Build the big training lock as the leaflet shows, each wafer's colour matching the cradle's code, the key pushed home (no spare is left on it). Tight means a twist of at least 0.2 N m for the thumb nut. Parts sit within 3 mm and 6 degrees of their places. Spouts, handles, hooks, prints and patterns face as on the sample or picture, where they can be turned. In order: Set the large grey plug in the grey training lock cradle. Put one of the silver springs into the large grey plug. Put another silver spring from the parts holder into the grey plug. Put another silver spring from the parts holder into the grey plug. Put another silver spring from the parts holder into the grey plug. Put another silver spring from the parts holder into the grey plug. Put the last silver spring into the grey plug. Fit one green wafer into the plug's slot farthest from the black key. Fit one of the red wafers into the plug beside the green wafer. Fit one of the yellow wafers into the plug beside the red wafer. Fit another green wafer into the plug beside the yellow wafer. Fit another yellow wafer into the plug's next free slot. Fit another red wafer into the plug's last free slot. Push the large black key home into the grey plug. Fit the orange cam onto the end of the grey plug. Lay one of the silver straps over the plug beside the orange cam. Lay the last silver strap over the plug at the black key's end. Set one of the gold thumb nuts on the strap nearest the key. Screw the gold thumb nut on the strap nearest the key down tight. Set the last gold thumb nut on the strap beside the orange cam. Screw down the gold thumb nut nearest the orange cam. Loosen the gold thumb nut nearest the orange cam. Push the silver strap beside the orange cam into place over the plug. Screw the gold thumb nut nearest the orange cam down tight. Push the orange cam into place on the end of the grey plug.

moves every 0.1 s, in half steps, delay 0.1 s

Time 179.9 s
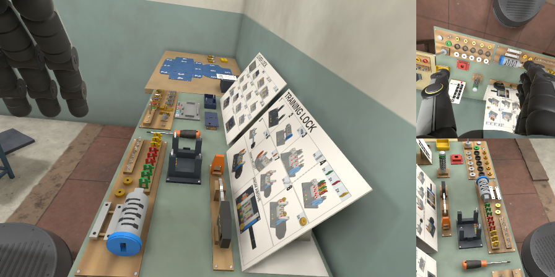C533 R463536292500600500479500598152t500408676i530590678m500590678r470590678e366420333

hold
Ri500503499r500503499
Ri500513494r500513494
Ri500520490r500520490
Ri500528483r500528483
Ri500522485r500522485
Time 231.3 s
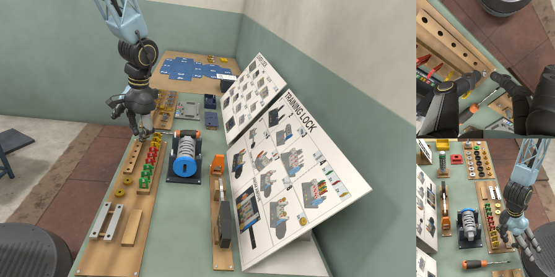C533 R454616422496600505431494572018t500478676i530622659m500520678r470625657e418448372

R500506500
Rt500506500i500503497m500494500
Rt500506500m500494500
Rt500506500m500494500
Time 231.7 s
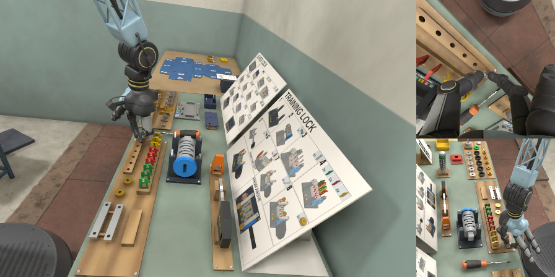C533 R454617422496600505431494572006t500485676i530621660m500514679r470625657e418449372

Rt500502499m500496498
Rt500504498i500502499m500492496r500496503
Rt500507496i500497502m500488494r500493506
R500498500i500493506r500493506
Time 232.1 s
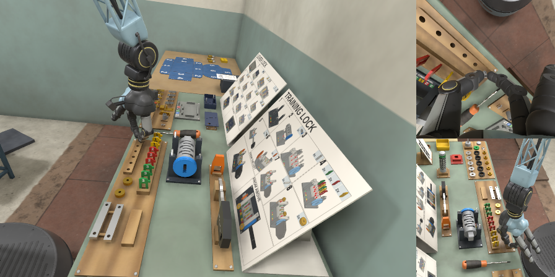C533 R455617422496600505431494572004t500485676i530621661m500512678r470621660e418449372

R500486500t500509497i500492506m500487495r500492506
R500472500t500508497i500492506r500492506
R499466498500504500500i500492506r500492506
R500464500500510500500i500492505r500492505
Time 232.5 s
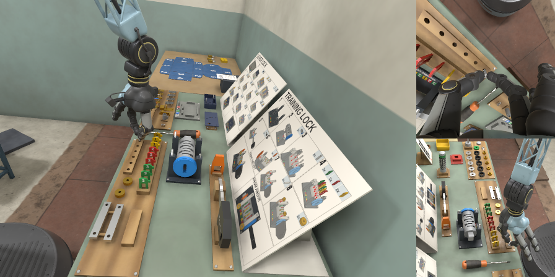C533 R455612421496600505432494573003t500486676i530611668m500512678r470612667e415446371

R502446499500522500500i500493504r500492505
R507428496500532500500i500497502r500492505
R525430487500538500500i500495503r500492505
R547446477501542502500
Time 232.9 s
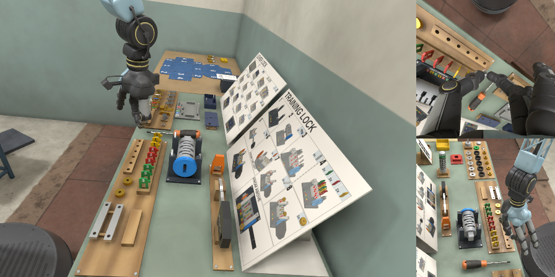C533 R457598420498600505449494586003t500486676i530605672m500512678r470603673e406438368

R573466468501544502500i500498501
R591478458500546500500i500499500
R600484453500546500500
R598486454500546500500i500498501
